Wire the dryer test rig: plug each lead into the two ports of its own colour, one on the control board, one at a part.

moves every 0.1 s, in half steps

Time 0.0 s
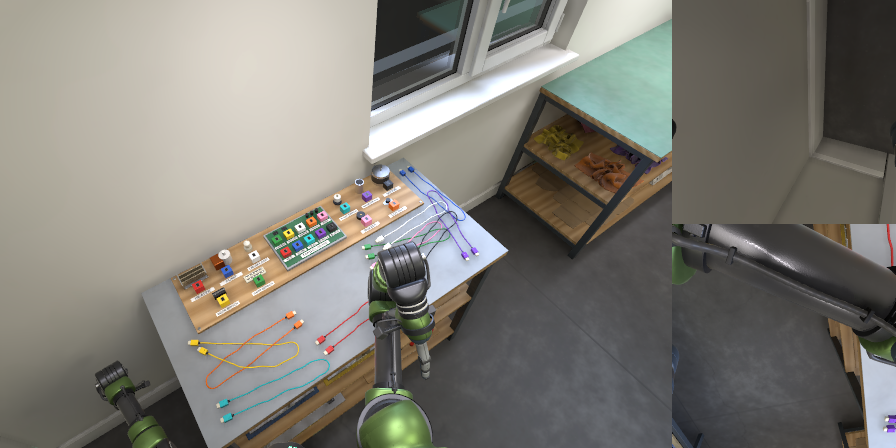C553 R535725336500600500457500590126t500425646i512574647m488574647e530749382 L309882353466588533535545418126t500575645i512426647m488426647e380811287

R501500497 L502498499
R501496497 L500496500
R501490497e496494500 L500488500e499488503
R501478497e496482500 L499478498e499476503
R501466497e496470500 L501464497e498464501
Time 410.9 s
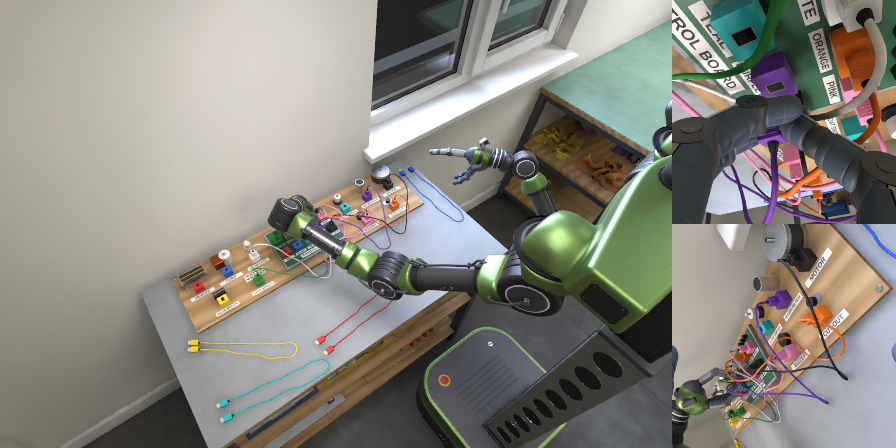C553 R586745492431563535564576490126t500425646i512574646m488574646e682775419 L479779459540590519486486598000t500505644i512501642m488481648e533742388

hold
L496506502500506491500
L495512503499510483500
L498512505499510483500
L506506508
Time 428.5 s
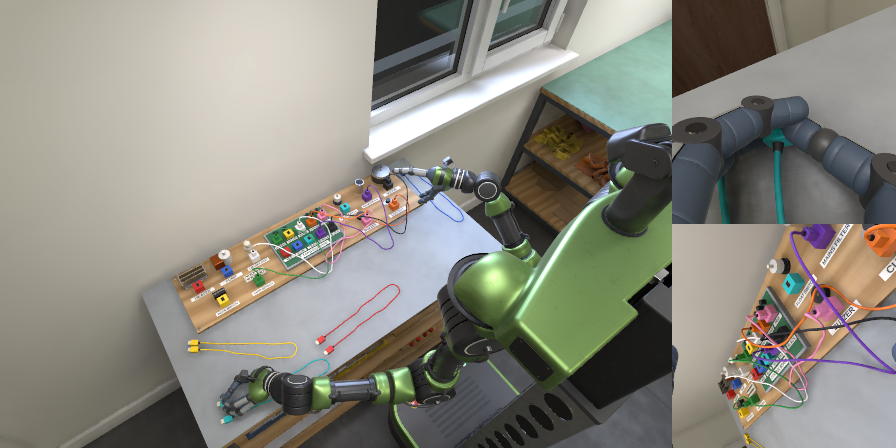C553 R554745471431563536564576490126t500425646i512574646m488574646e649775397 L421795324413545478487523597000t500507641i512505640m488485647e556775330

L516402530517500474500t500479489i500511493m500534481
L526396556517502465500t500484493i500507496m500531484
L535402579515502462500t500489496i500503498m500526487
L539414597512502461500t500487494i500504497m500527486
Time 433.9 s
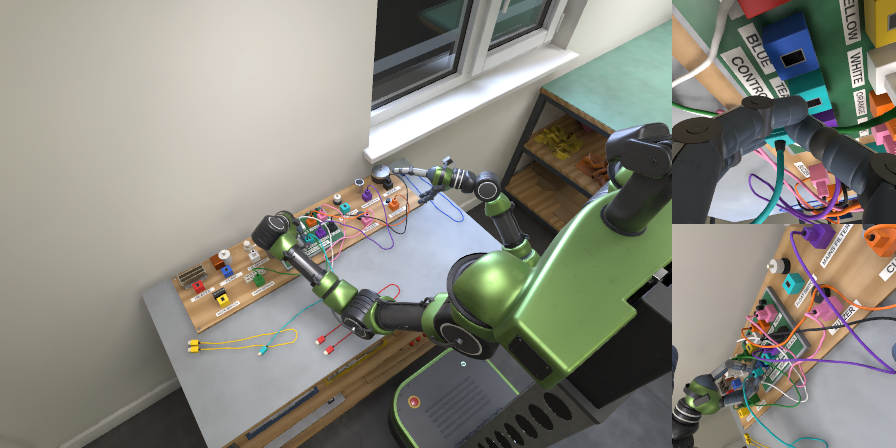C553 R554745471431563536564576490126t500425646i512574646m488574646e649775397 L469781446539590519486486598000t500509643i512505641m488485648e515755367

L515498513
L520500524
L523500529
L520498533
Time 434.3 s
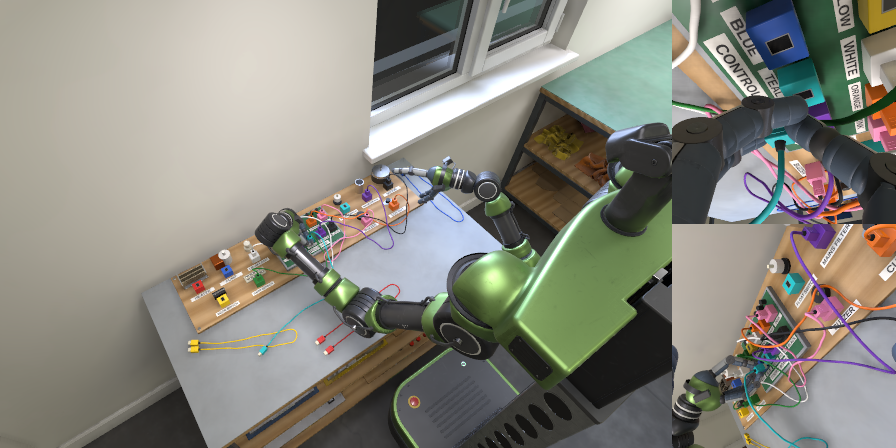C553 R554744471431563536564576490126t500425646i512574646m488574646e649775397 L471781449539590519486486598000t500509643i512505641m488485648e516755368

L517498532
L509498524
L504498518
L497496508
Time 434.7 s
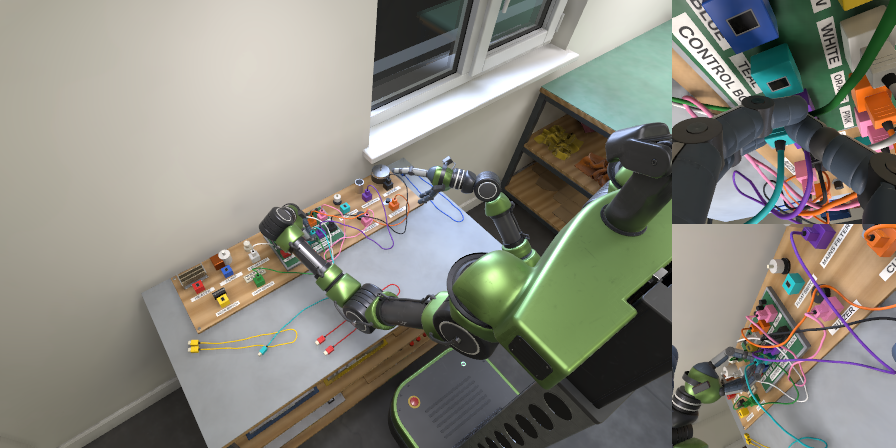C553 R554745471431563536564576490126t500425646i512574646m488574646e649775397 L473782454539590519486486598000t500509643i512505641m488485648e517754370

L491496500
L487496491
L485496487
L489496490
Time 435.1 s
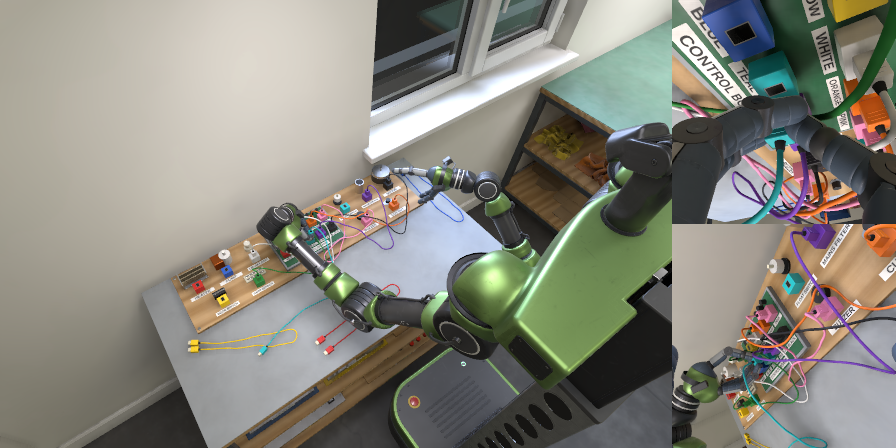C553 R554744471431563536564576490126t500425646i512574646m488574646e649775397 L471781453539590519486486598000t500509643i512505641m488485648e515753370

L492496493
hold
hold
hold
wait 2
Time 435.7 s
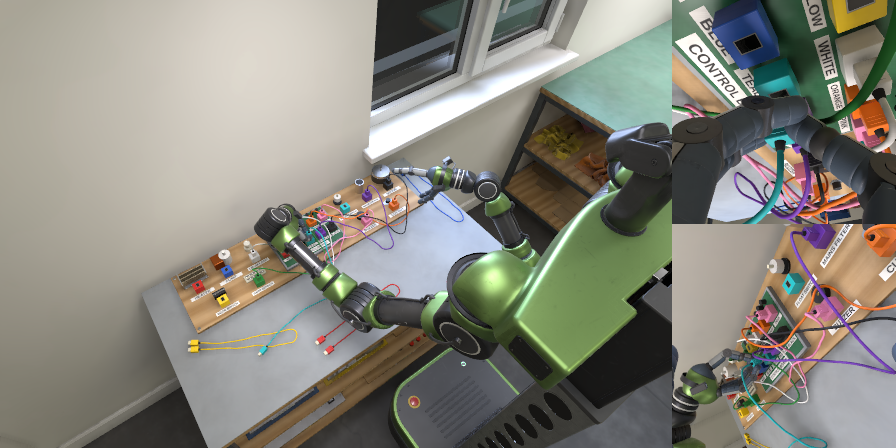C553 R554744471431563536564576490126t500425646i512574646m488574646e649775397 L470781453539590519486486598000t500509643i512505641m488485648e515753370

L502496499
L500494500
L499496503494502496500
L499500503488504493500
L498504505482508491500
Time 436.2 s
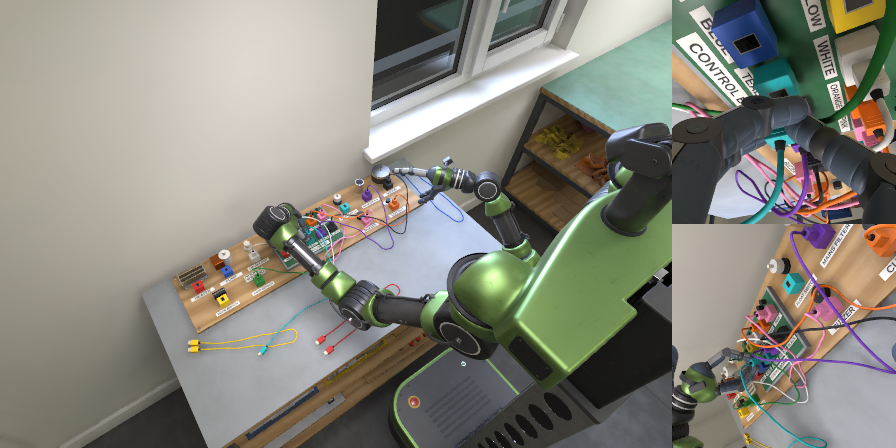C553 R554744471431563536564576490126t500425646i512574646m488574646e649775397 L469781453541590516486489598000t500509643i512505641m488485648e513751372

L498506505482508491500
L500504504488506493500
L501504502
L502506499
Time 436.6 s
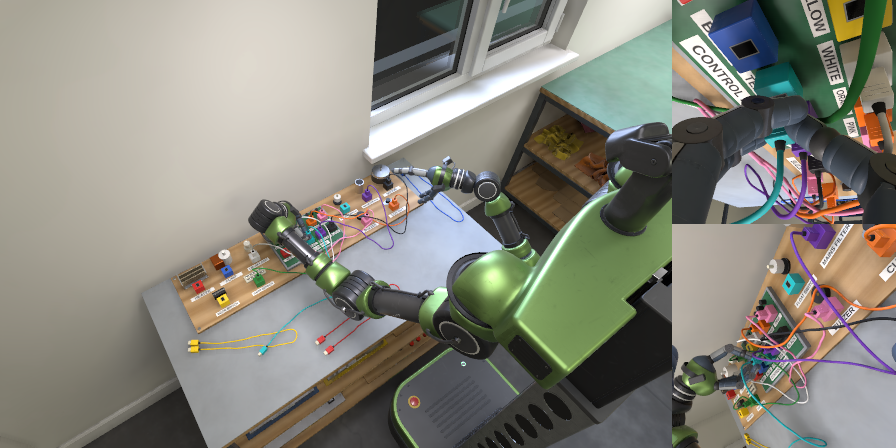C553 R554745471431563536564576490126t500425646i512574646m488574646e649775397 L469782454546589507490498599000t500509643i512505641m488485648e510746376

L502508499
L502510499
L502508499
L502506499t500484492i500503498m500521491
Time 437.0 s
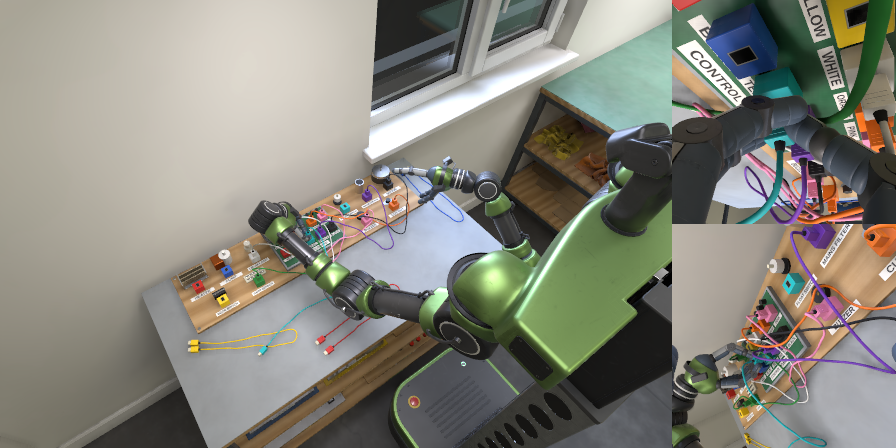C553 R554744471431563536564576490126t500425646i512574646m488574646e649775397 L469783454546589507490498599000t500509643i512505641m488485648e510746376

Lt500481489i500506496m500524489
Lt500477487i500509495m500527487
Lt500474484i500511493m500530485
Lt500472482i500513492m500533483
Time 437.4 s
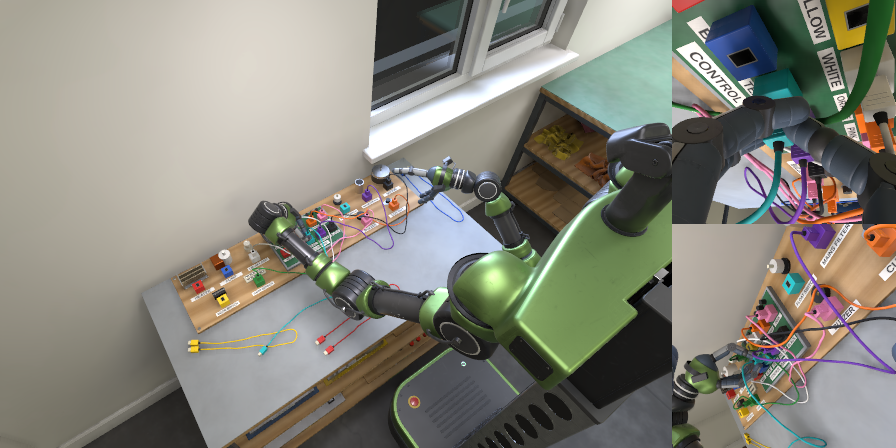C553 R554744471431563536564576490126t500425646i512574646m488574646e649775397 L469783454546589507490498599000t500508642i512506640m488484648e510746376

Lt500469478i500515490m500536480
L504506498
L502510499500502500500t500470479
L504512500497504504500
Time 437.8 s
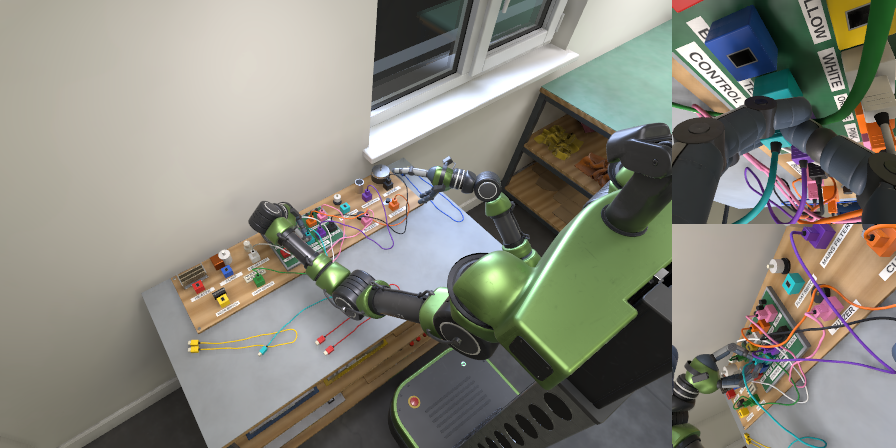C553 R554744471431563536564576490126t500425646i512574646m488574646e649775397 L469784454546589507490498599000t500506641i512507640m488484648e510746376

L506512504491504513500
L511512504485504520500
L511514504484502523500
L508514503489500519500
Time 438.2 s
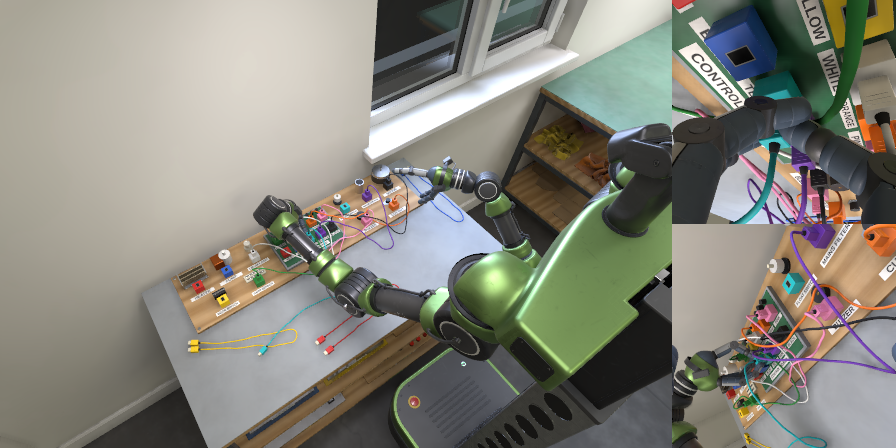C553 R554744471431563536564576490126t500425646i512574646m488574646e649775397 L470784454538592500492503600000t500505641i512506640m488483648e512745378

L504516500494500510500
L501518497501500497500
L497518495508500485500
L494518492515500480500
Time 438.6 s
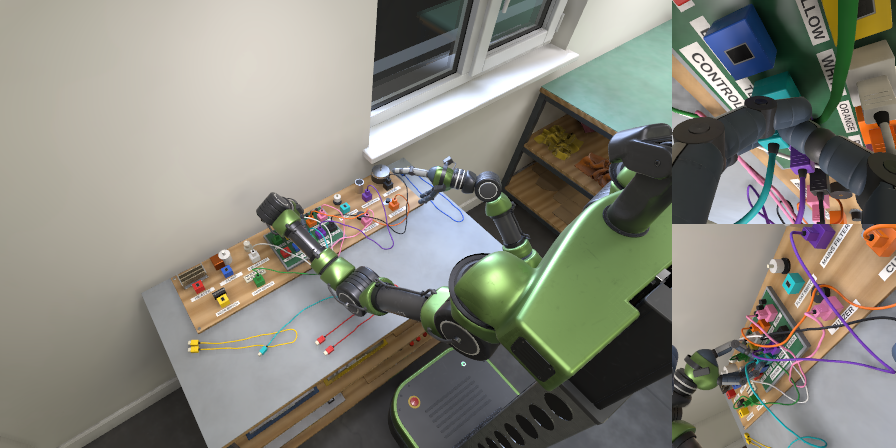C553 R554744471431563536564576490126t500425646i512574646m488574646e649775397 L470784454538593499492504600000t500505641i512507640m488483648e512745378

L494518492515500480500
L497516493511500486500
L500516496504500494500
L504514500496500506500
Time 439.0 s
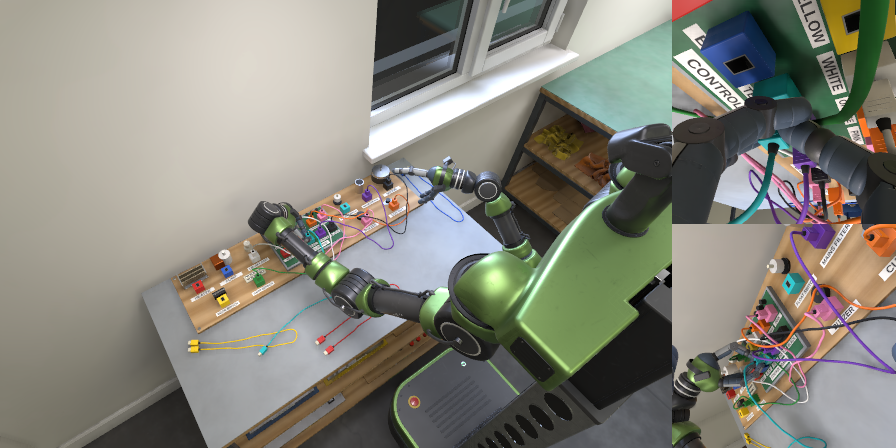C553 R554744471431563536564576490126t500425646i512574646m488574646e649775397 L469785454546588506493497600000t500505641i512507640m488483648e509744377

L508514503487500519500
L511514504482498526500
L513516505481498529500
L511518504486500522500t500473481
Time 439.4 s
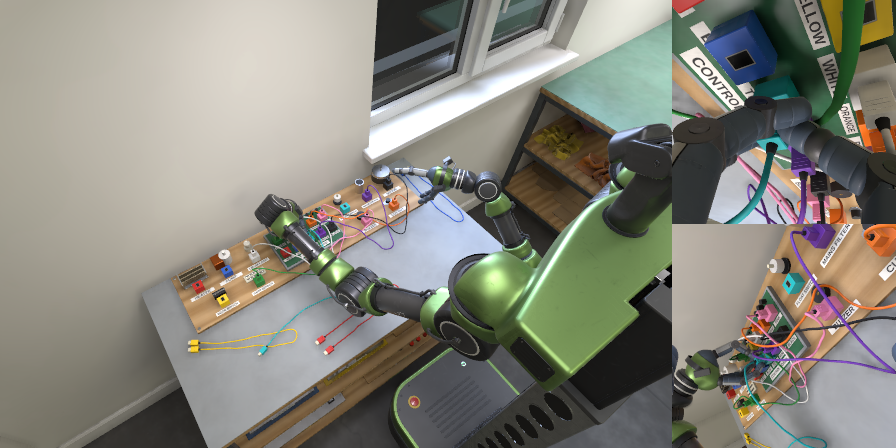C553 R554744471431563536564576490126t500425646i512574646m488574646e649775397 L469785454536593498492505600000t500505640i512507640m488482648e512746378

L507518501494500510500
L501516497501500497500
L499516494507500488500
L497516495507500488500
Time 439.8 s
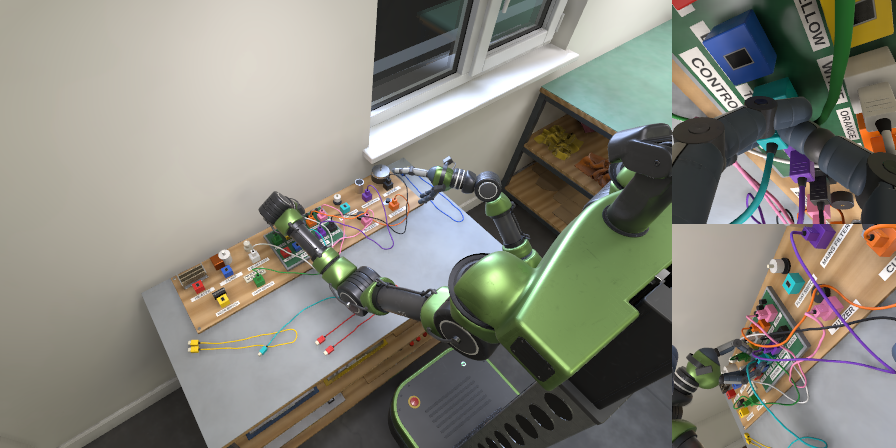C553 R554744471431563536564576490126t500425646i512574646m488574646e649775397 L470785454534594497492506600000t500505640i512507640m488482648e513746379

hold
hold
hold
L503508496500498500500
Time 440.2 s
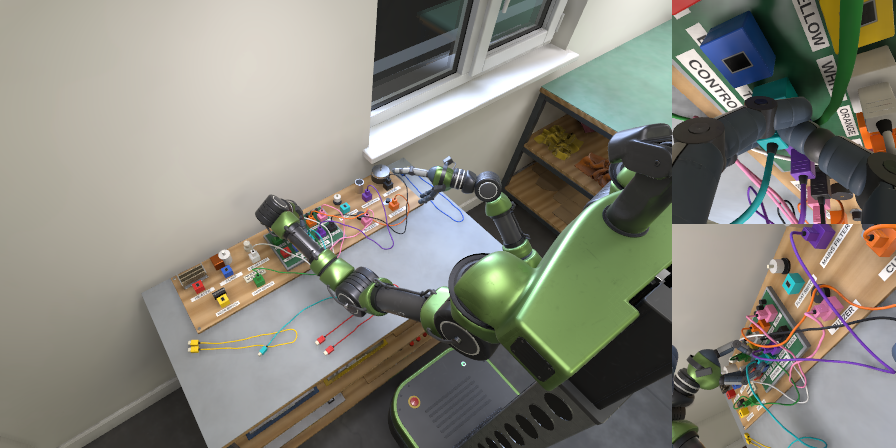C553 R554744471431563536564576490126t500425646i512574646m488574646e649775397 L469785454537593500493503600000t500505640i512507640m488482648e512745378

L503504496t500474482m500536481
L501504497t500482489i500505496m500529486
L501504497t500501500i500487504m500512495
Lt500515505i500475507m500499499
